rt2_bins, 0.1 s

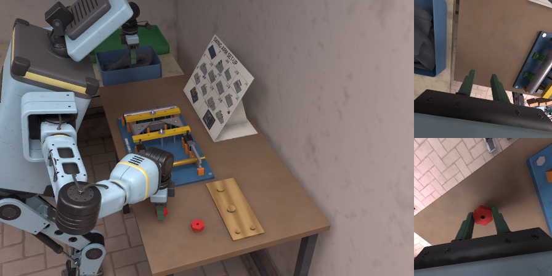R 324 -394 28, 0 0 -100, 32 95 0, 40. L 395 385 181, 0 0 -100, 1 -100 0, 36. Base. Camera 133 -1350 1036, 27 76 -60, 95 -32 2

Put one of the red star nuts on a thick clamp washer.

0 129 130 145 128 128 130 187 128 128 128 128 128 128 172 128 128 128
